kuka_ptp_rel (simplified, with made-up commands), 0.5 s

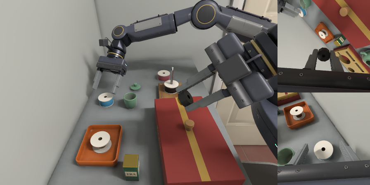R joints 3 70 -4 32 35 69 91, 738 -101 63, 25 73 -64, 95 -32 0, 78. L joints -30 1 -8 123 -64 26 108, 475 139 210, 74 -11 -66, -42 69 -58, 30. Torso joints 419. Base. Camera 528 408 415, 13 -80 -58, -99 -11 -6

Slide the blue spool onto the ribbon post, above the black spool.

R: PTP_REL {A1 0.36, A2 3.58, A3 0.68, A4 0.43, A5 0.39, A6 -3.40, A7 -2.38}
R: GRIP(78.4)
L: PTP_REL {A1 -0.01, A2 -0.03, A3 0.01, A4 0.04, A5 -0.04, A6 0.01, A7 0.05}
L: GRIP(0.0)
